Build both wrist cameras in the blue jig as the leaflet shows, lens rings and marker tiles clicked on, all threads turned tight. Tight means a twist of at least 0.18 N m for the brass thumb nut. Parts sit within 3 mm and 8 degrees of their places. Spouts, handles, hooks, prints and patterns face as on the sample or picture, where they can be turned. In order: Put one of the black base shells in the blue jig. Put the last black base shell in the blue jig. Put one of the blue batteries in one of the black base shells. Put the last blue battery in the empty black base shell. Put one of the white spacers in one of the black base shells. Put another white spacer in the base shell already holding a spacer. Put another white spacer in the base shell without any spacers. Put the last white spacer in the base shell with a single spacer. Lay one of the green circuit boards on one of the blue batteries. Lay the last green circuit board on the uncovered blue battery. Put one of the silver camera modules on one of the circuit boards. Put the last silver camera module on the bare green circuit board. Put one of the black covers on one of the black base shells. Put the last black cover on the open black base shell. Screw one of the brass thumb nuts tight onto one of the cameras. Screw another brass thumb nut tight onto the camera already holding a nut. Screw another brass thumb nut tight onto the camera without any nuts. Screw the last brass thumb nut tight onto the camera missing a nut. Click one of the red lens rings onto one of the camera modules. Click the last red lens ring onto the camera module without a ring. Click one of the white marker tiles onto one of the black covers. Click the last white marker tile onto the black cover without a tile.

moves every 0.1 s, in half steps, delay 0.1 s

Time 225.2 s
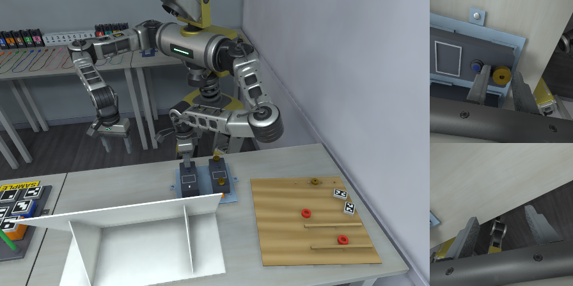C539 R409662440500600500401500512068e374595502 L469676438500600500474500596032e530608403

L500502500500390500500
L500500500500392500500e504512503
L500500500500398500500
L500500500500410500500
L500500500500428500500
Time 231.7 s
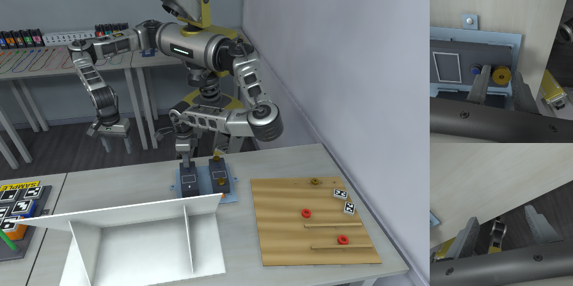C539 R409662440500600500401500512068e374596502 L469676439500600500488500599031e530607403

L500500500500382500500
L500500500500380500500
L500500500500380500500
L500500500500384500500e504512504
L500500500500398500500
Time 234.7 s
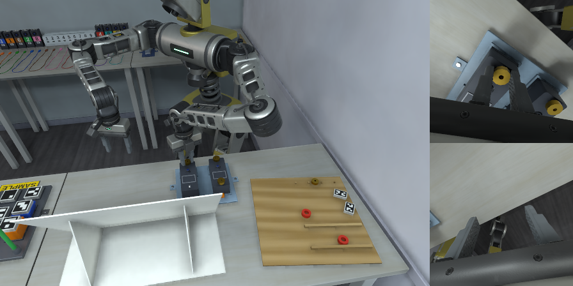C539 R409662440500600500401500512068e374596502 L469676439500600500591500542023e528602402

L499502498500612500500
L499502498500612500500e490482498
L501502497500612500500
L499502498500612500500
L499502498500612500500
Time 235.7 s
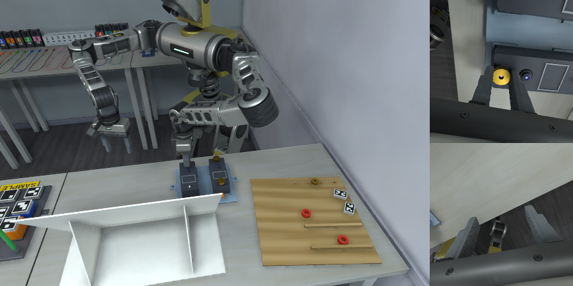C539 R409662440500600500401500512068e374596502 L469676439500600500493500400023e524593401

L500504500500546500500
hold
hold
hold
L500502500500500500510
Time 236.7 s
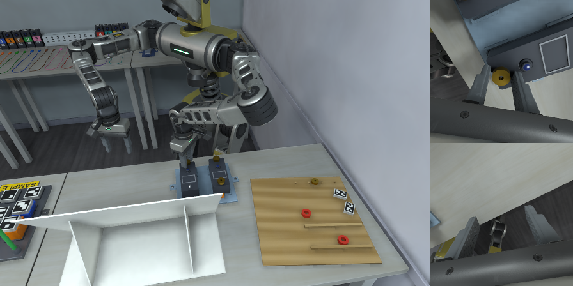C539 R409662440500600500401500512068e374596502 L469677439500600500457500410032e523592401

L500500500500430500500
L498498501500404500500
L500498500500388500500
L500500500500382500500
L500500500500380500500
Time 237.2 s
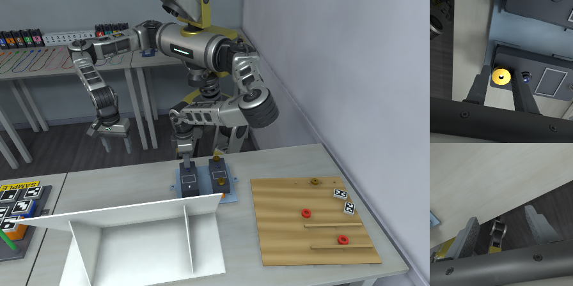C539 R409662440500600500401500512068e374596502 L469676439500600500526500403032e525595401

L499500498500380500500e504514503
L500500500500382500500
L500500500500382500500
L500500500500382500500
L500502500500382500500
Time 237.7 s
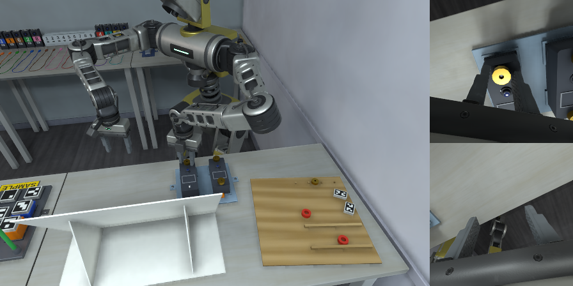C539 R409662440500600500401500512068e374596502 L469676439500600500598500480032e527599402

L500502500500380500500e504514503
L500500500500380500500
L500500500500382500500
L500500500500382500500
L500500500500382500500e505512502
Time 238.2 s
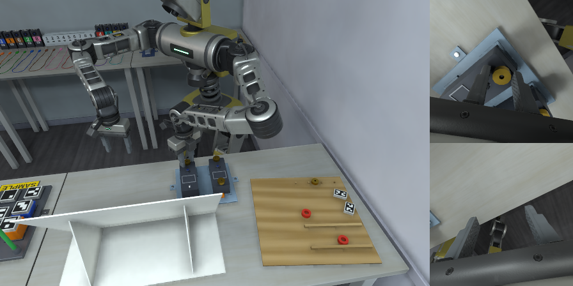C539 R409662440500600500401500512068e374596502 L469677439500600500562500578032e529604402

L502500499500382500500
L500500500500382500500
L500500500500380500500e504512503
L500500500500380500500
L500500500501382502500
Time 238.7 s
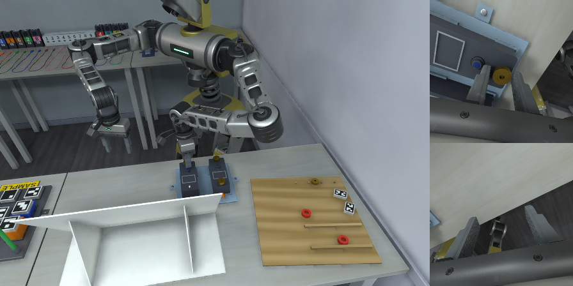C539 R409662440500600500401500512068e374596502 L469677438500600500458500591032e530608403

L500502500500382500500
L500500500500382500500e504512503
L498500501500390500500
L500500500500406500500
L500500500500428500500
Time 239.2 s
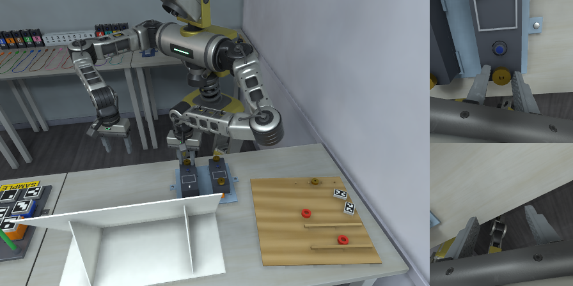C539 R409662440500600500401500512068e374596502 L469677438500600500400500506032e532612404

L500500500501452502500
L500500500500472500479
hold
L500500500
hold
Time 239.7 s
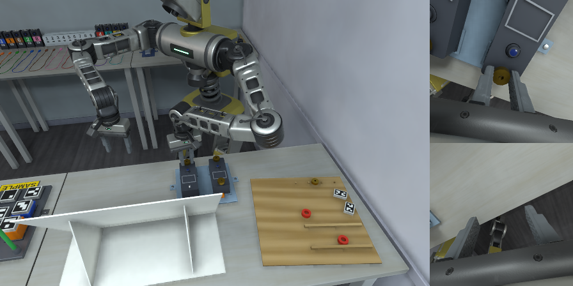C539 R409662440500600500401500512068e374596502 L469677438500600500406500466023e532614405

L500500500500516500500
L500500500500540500500
L500500500500570500500e496486496
L500500500500596500500
L500500500500612500500
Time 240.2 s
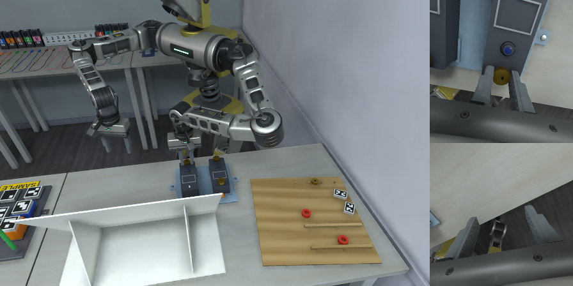C539 R409662440500600500401500512068e374596502 L469677438500600500400500494023e532613404

L500500500500616500500e497484495
L500500500500616500500
L500500500500616500500
L500500500500616500500e491480496
L500502500500616500500
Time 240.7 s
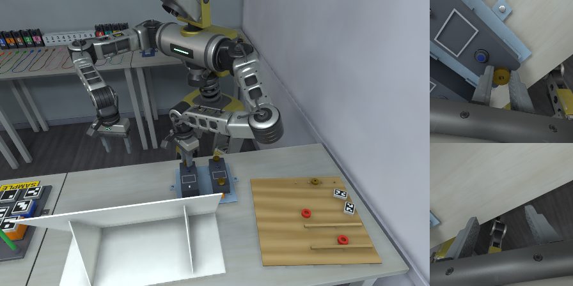C539 R409662440500600500401500512068e374596502 L469677439500600500446500584023e531609403

L502502499500616500500
L501502497500616500500
L501502497500618500500
L501502497500618500500e492482497
L501502497498620501500
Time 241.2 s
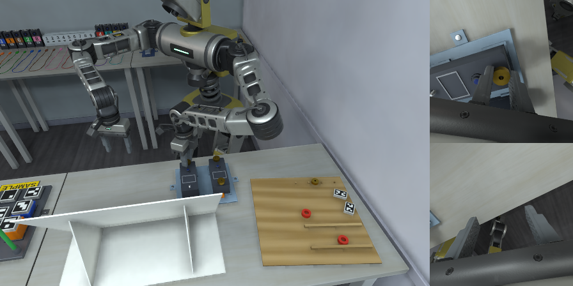C539 R409662440500600500401500512068e374596502 L469677439500600501548500588023e529605402

L499502498498620501500
L497502499498620501500
L497500499498620501500e487480497
L499500498498620501500
L497500499500620500500
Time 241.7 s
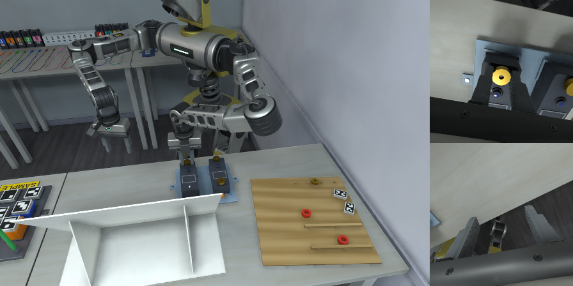C539 R409662440500600500401500512068e374596502 L469677439500600500600500499025e527600402

L498500501500620500500
L500500500500618500500e490480498
L500500500500610500500
L500500500500594500500
L503500501500576500500
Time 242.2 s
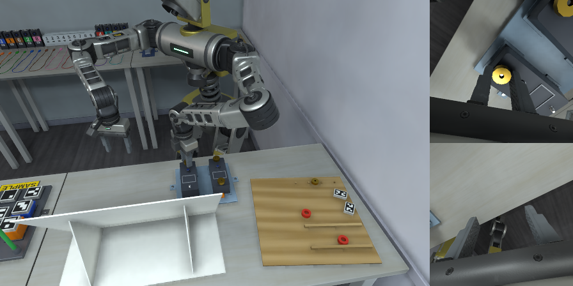C539 R409662440500600500401500512068e374595502 L469677438500600500548500412026e525595401

L502500499500558500500
L501500497500536500500
L499502498498518501500
hold
hold
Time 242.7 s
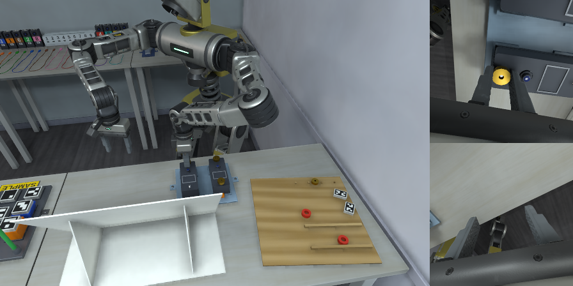C539 R409662440500600500401500512068e374595502 L469677439500600500506500400024e524594401

L499500498500502500511
hold
hold
hold
hold
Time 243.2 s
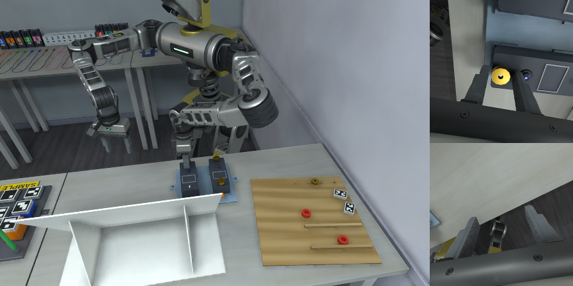C539 R409662440500600500401500512068e374595502 L469677438500600500505500400035e524594401

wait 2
L500488500
L502476499
L511468495500494500500
L524468490500486500500
L545476478500472500500
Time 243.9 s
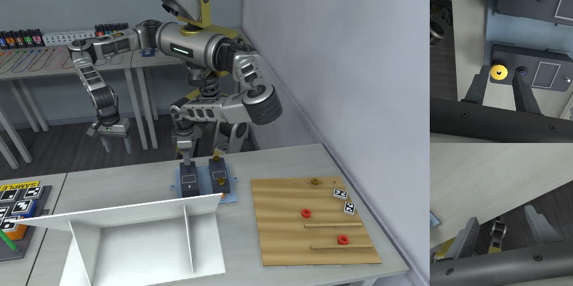C539 R409662440500600500401500512068e374595502 L471672438500600500508500400035e527592401

L566488467500458500500
L586500457500444500500
L601506452500436500500
L608510453500430500500
L612510455502428499500
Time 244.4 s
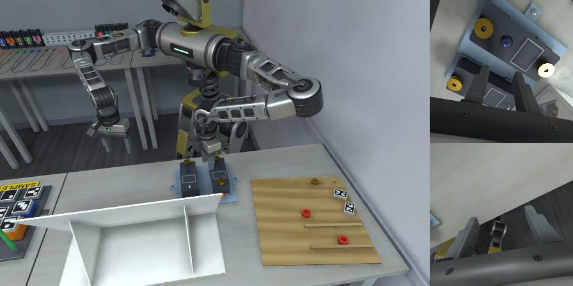C539 R409662440500600500401500512068e374595502 L492670427499600500553500415035e556593411

L614510461501428497500
L618510463499428498500
L620510471499426498500e581518631
L620510480499426498500e563514630
L621510487499426498500e546512627
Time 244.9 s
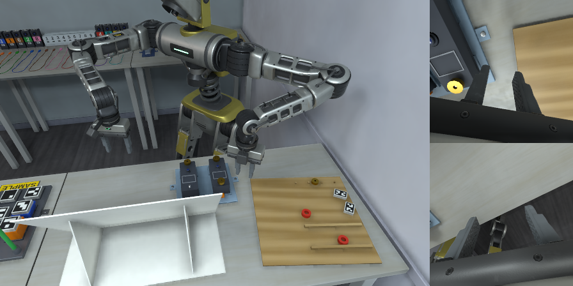C539 R409662440500600500401500512068e374596502 L523673418500600500595501468035e585598443

L622510493500428500500e531504621
L621510500500428500500e517506610
L621510509499428498500e509500603
L618510517499428498500e502480584
L618510521502430499500
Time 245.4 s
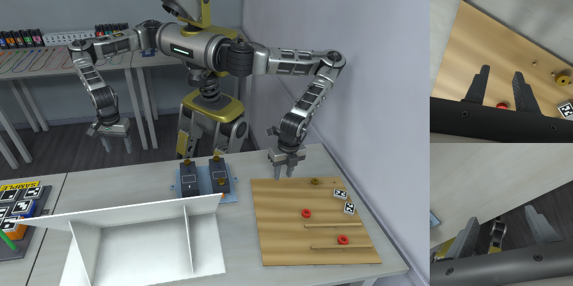C539 R409662440500600500401500512068e374596502 L556675418500600500594500535035e593600474

L609510521502436499500
L599512520499442498500e496412506
L579512514499454498500e497400477
L559514511499466498500e496440478
L534516505500480500500e499480489
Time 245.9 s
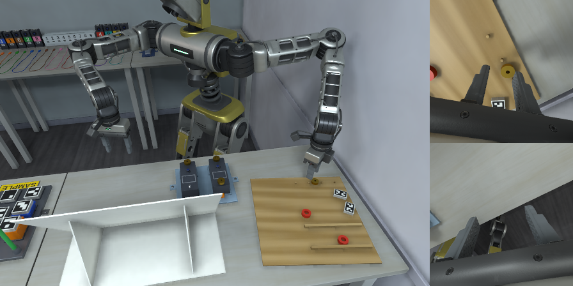C539 R409662440500600500401500512068e374596502 L582678423500600500563500578035e592585483

L515518504500492500500e500492487
L504512500
hold
hold
hold
L498508501
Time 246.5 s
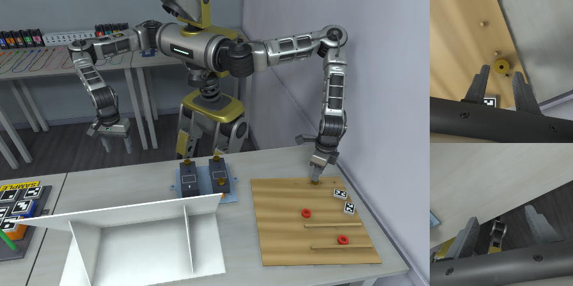C539 R409662440500600500401500512068e374596502 L585681424500600500558500581035e592582481

L498518501
L500528500
L500534500
L499528498
L500518500
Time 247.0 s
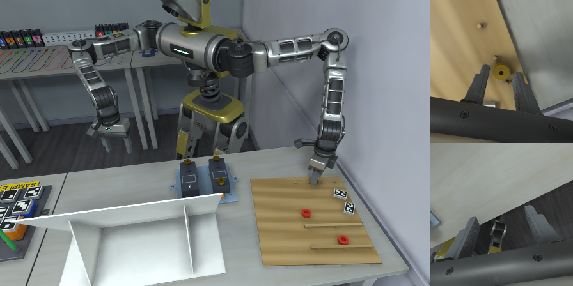C539 R409662440500600500401500512068e374596502 L585687424500600500558500581035e592585478

L500508500
L500502500500500500476
hold
hold
hold
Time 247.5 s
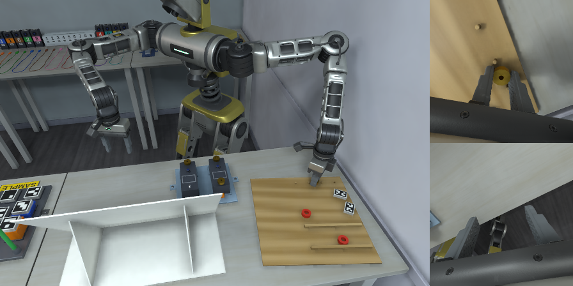C539 R409662440500600500401500512068e374596502 L585689424500600500558500581023e592586477

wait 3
L500492500
L498480501500498500500
L493464499500494500500
L483454497500486500500
L462458496500468500500e497486513
L441468494500450500500e499496498
